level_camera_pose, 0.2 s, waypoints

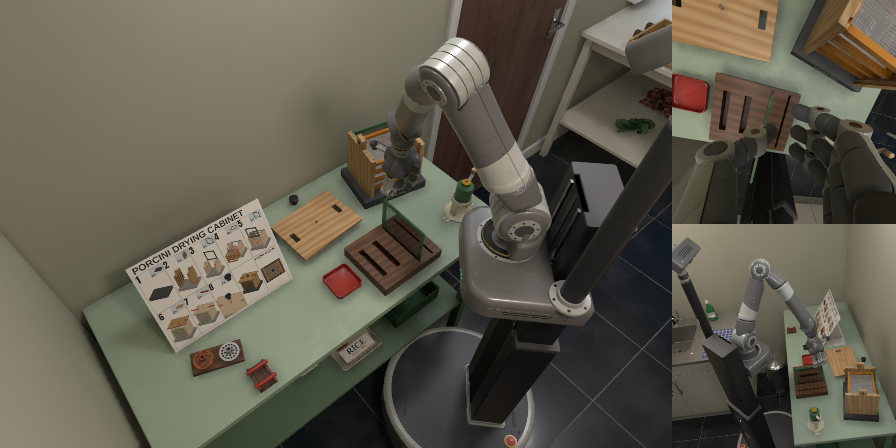R 174 1105 1057, 1 99 14, 63 -12 77, 16, tips 0 -21 174, 30 19 177, 0 19 177, -30 19 177. Base. Camera 1357, -1 77 64, 100 1 0
R543776514501599514563488577016t500500500i500500500m500500500r500500500 B500500500

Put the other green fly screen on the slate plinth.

R543777510505599512569488571021t500498501i500503500m500503500r500503500
